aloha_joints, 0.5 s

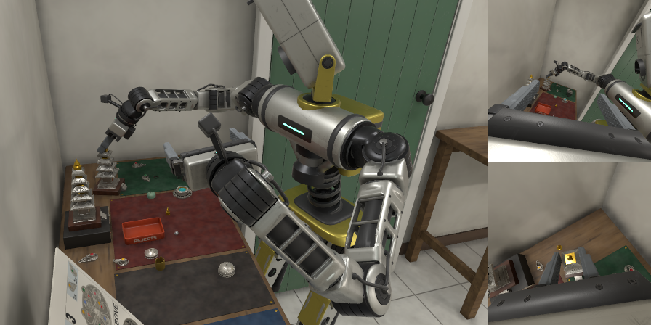R joints -31 66 37 113 -134 74 44, 395 -558 159, 49 -37 -79, -58 -81 1, 34. L joints 59 31 -20 92 -50 84 -35, 420 88 441, -25 -97 -7, -96 24 12, 110. Torso joints 422. Base. Camera 763 656 750, -54 -70 -46, -81 59 6
[1.023, 0.541, -0.347, 1.613, -0.867, 1.469, -0.615, 1.00, -0.535, 1.158, 0.650, 1.964, -2.334, 1.289, 0.768, 0.31, 0.422, 0.000, 0.000, 0.000]

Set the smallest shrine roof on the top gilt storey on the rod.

[1.023, 0.541, -0.347, 1.613, -0.867, 1.469, -0.615, 1.00, -0.566, 1.099, 0.746, 2.061, -2.337, 1.382, 0.759, 0.42, 0.422, 0.000, 0.000, 0.000]
